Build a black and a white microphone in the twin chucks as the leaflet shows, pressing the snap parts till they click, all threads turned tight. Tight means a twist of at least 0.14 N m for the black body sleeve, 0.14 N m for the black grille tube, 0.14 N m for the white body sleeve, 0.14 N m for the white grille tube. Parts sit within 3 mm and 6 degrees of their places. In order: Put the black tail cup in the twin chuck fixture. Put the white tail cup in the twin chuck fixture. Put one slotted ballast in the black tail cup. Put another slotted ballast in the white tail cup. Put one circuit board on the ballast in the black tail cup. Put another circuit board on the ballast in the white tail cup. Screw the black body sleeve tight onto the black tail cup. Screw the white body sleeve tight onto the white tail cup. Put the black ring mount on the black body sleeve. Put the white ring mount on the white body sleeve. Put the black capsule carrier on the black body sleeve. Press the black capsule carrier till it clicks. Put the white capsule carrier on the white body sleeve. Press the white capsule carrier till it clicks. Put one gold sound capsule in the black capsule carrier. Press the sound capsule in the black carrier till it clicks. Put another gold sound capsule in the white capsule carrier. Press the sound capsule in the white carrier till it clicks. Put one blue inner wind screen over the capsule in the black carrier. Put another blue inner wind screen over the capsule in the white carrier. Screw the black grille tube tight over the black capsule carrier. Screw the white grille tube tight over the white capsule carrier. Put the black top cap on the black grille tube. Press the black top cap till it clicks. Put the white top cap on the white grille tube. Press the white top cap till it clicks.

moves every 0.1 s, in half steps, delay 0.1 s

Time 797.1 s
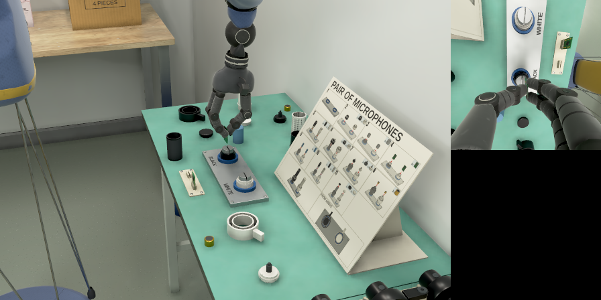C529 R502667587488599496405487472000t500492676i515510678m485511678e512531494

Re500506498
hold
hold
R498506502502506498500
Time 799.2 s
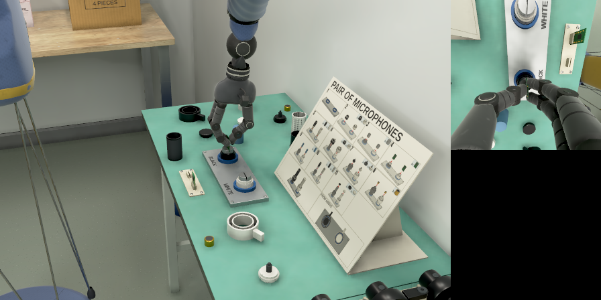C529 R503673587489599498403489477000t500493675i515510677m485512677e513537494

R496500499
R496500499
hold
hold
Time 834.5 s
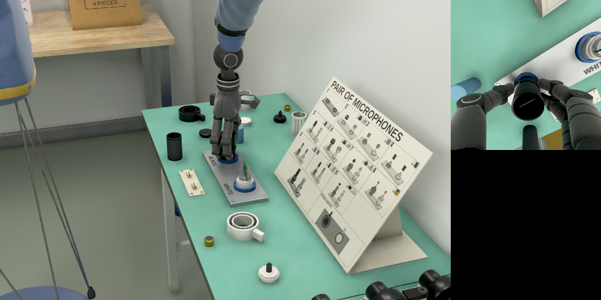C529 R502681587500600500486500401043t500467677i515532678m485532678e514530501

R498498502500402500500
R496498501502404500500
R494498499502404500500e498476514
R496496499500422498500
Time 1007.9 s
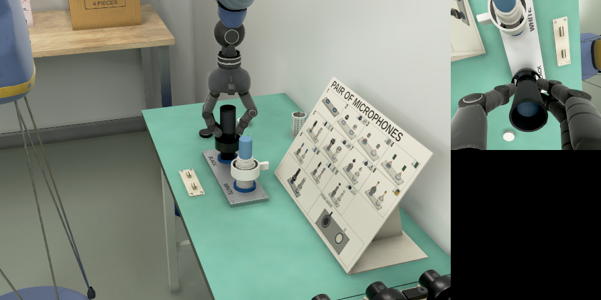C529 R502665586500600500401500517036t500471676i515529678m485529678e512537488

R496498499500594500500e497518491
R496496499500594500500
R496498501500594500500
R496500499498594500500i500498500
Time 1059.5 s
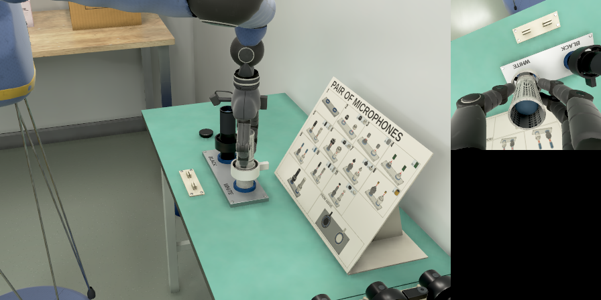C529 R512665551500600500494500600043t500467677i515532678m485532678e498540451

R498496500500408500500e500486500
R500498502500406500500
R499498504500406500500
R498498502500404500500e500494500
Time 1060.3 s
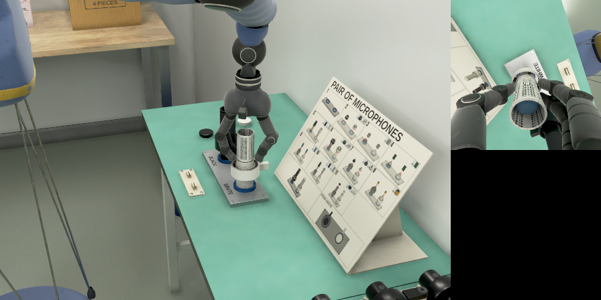C529 R513665551500600500400500507043t500467677i515532678m485532678e498535453

R497496504500404500500
R498498502500404500500
R496498501500404500500e500490500
R495496503502404498500
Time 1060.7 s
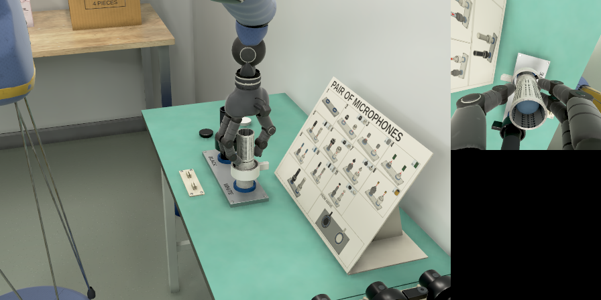C529 R513665551500600500422500438043t500467677i515532678m485532678e499532455

R495496503502404498500e499486504
R496496501500404500500
R496498501500404500500
R497498504500404500500e502490502
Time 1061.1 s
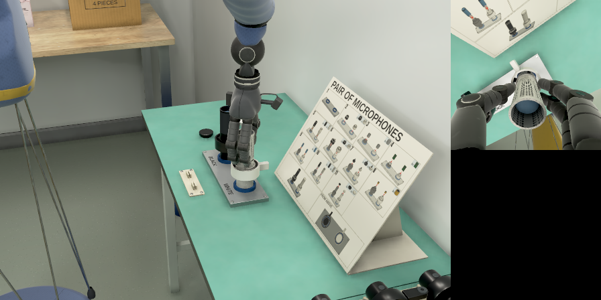C529 R512665551500600500484500401043t500467677i515532678m485532678e499529456

R496496501500404498500
R496496499500402498500e500488502
R496498499500404500500
R496496501500404500500e501486506
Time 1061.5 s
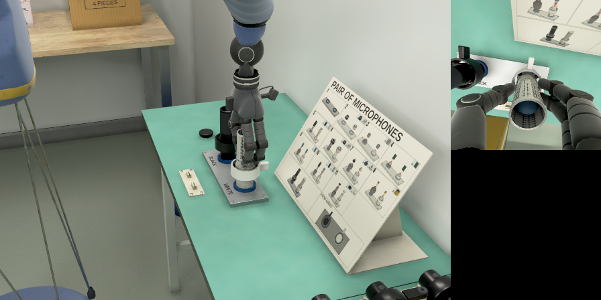C529 R512665551500600500554500416043t500467677i515532678m485532678e500526458

R496496501500410500500
R496496501500444500500
hold
R498498500
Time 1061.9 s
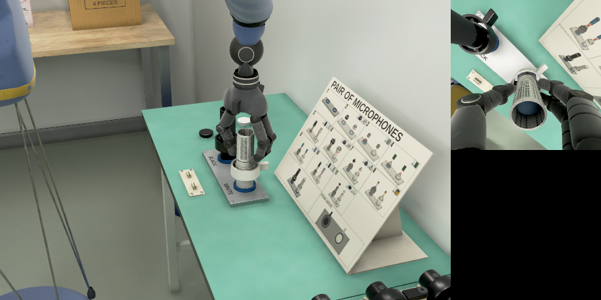C529 R512665551500600500585500447043t500467677i515532678m485532678e500524459

hold
Rt500505500i500496500m500495500
R498496502500500500500t500506500i500495500
Rt500506500i500495500m500494500e498514489
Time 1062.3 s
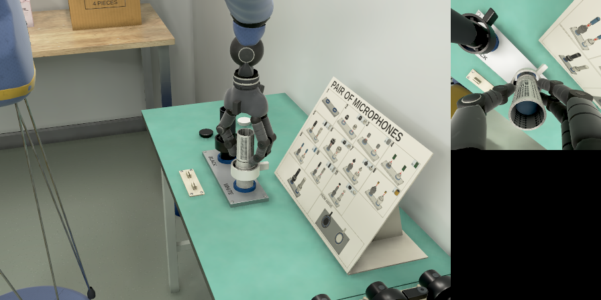C529 R512665551500600500584500446037t500470677i515530678m485529678e500524459

Rt500501500i500495500m500499500
R496498499t500502499i500499500m500498499
Rt500503499m500498499
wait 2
R498496502500506500500
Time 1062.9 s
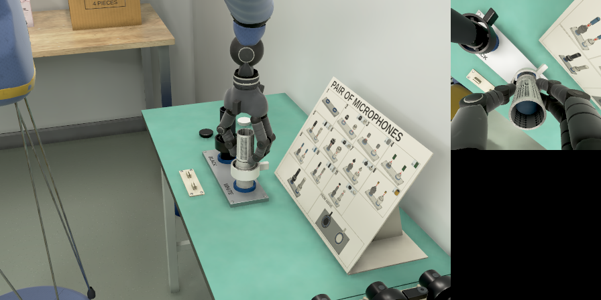C529 R512665551500600500584500446036t500470677i515528678m485529678e500525458

R498498502500530500500e496526487
R498498502500558500500
R500498500500580500500
R500498502500590500500
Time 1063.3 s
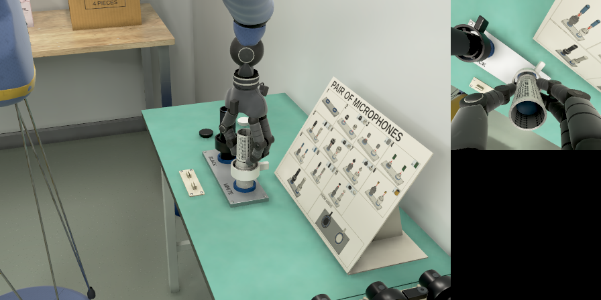C529 R512665551500600500564500423036t500471677i515529679m485529678e499530456

R500498502498592500500e500514498
R500498500498594500500
R500498502500596500500
R500498500500596500500e497512493
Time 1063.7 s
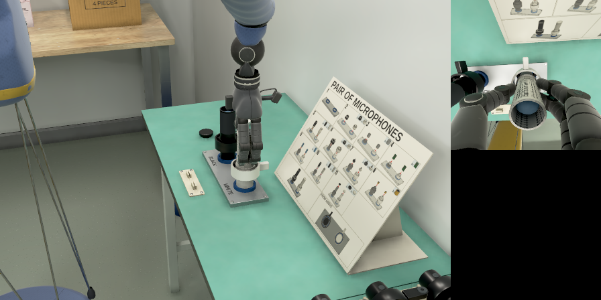C529 R512665551500600500499500400036t500471677i515529678m485529678e499533454

R498498500498594500500
R498498500498594500500
R498498500500594500500
R498496500500594500500i500498499e496514491
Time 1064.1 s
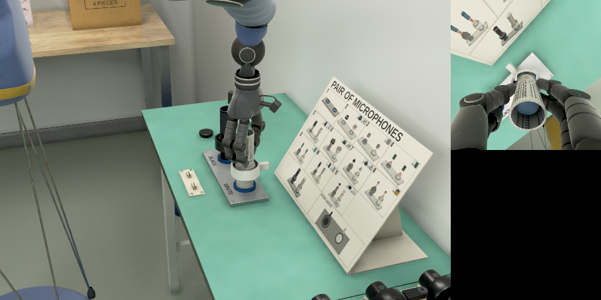C529 R513665551500600500433500426036t500471677i515529678m485529678e498536453

R498498500500592500500
R498498500498590500500e500500500
R498496500498592500500e500492498
R498496500500592500500
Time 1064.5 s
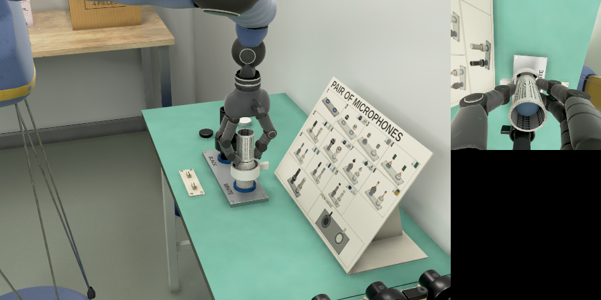C529 R513665551500600500401500487035t500471677i515528678m485529678e498536453

R498498500500594500500
R496498499500594500500e497510495
R498496500500594500500
R498496500498594500500
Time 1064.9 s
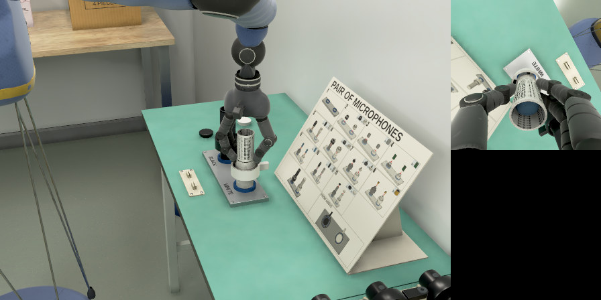C529 R513665550500600500416500555035t500471677i515528678m485529678e498538451

R496498501498594502500
R496498501500596500500
R496498499500596500500
R496498501500594500500
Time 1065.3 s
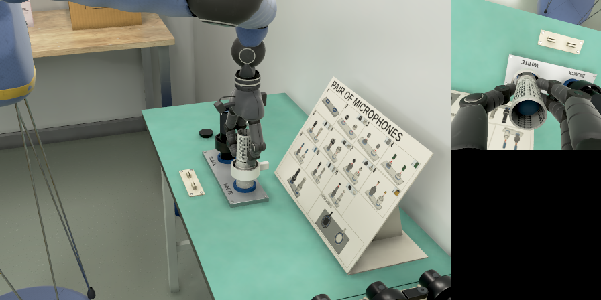C529 R512665550500600500474500597035t500471677i515529678m485529678e497542450

R496498501500594500500
R496498501500594500500
R496498501498594500500e502492500
R495498503498592500500
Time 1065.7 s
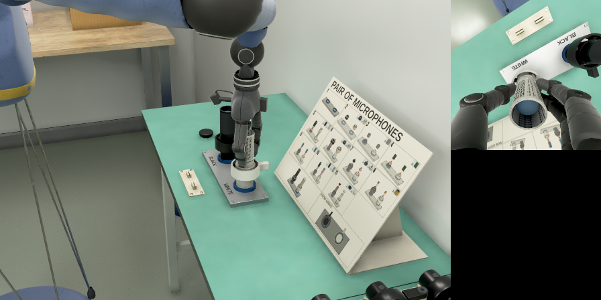C529 R512665550500600500544500590035t500471677i515529678m485529678e497543450

R495496503500580500500
R496496501500564500500e499508496
R496498501500546500500
R498498502500528500500
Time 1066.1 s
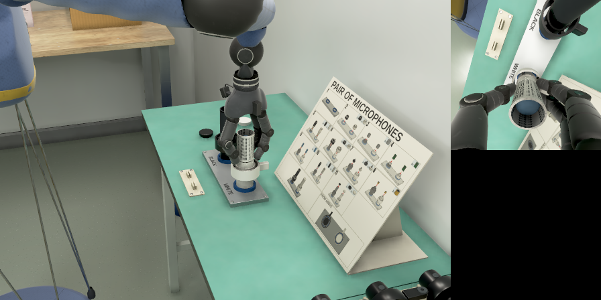C529 R512665550500600500585500553035t500471677i515529678m485529678e497544450

R498496502500514500500
hold
hold
R498498502500500500500
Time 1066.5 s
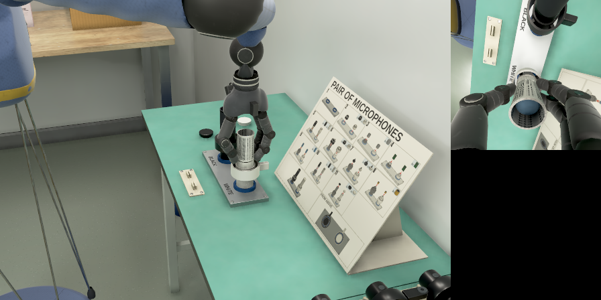C529 R512665551500600500589500545037t500470677i515529678m485529678e497544450

Rt500501500i500499500m500499500
Rt500499500i500501500m500501500
Rt500498500i500502500m500502500
Rt500496500i500504500m500504500
hold
Rt500497500i500501500m500502500
hold
R496496501500496500500
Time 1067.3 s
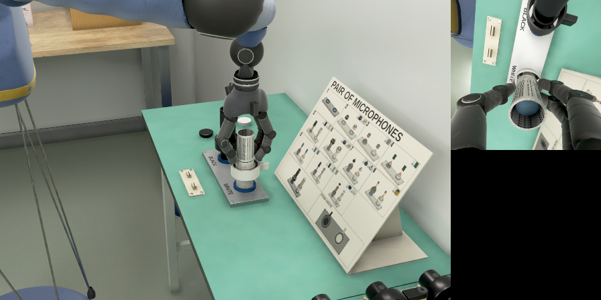C529 R512665551500600500589500545044t500466677i515532678m485532678e497544450

R498496502500466500500t500500499
R498496500500430500500e500492500
R498496500500410500500
R498496500500406500500
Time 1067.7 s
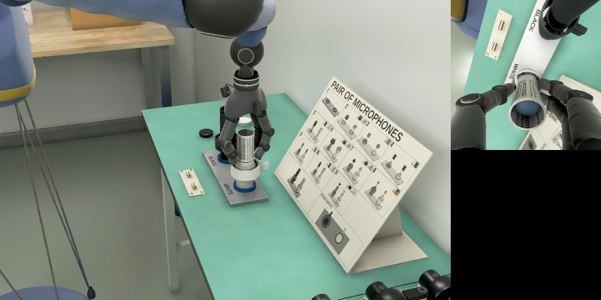C529 R512665551500600500568500573044t500466676i515532678m485532678e497543450

R498498500500408500500e500490498
R500498500500408500500
R500496502500408498500
R500498502502406500500e499490496
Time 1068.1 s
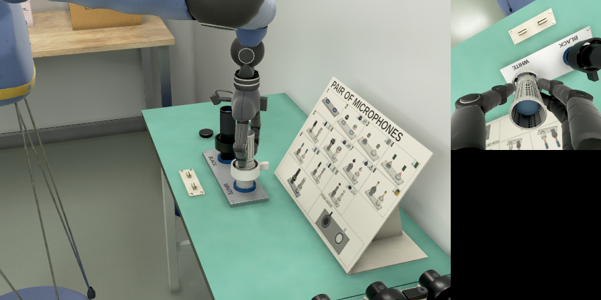C529 R512665550500600500504500600044t500466676i515532678m485532678e497541451

R500496502502406500500
R500496502500404498500
R498498502500404498500e500492500
R498496502500404500500
